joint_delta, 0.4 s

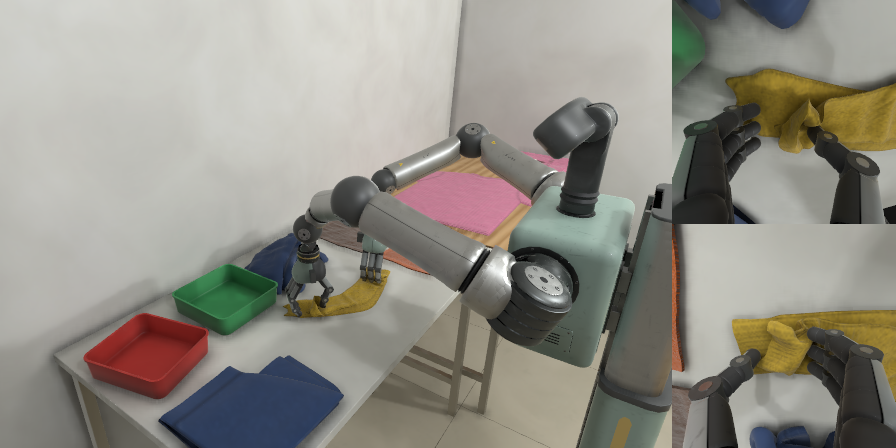R joints 112 23 -126 89 -64 20 47, 589 -170 27, 1 0 -100, -29 96 -1, 54, tips 0 -37 145, 23 35 146, 0 35 147, -23 35 146. L joints 112 4 -135 68 -56 35 -153, 646 88 27, 0 0 -100, -63 -77 0, 54, tips 0 37 145, 23 -35 146, 0 -35 147, -23 -35 147. Torso joints 616. Base. Camera -34 941 764, 52 -75 -41, -82 -57 0

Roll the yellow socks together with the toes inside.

R501504497497500501493501t500500500i500500500m500500500r500500500 L499500495492501504494501t500500500i500500500m500499500r500500500
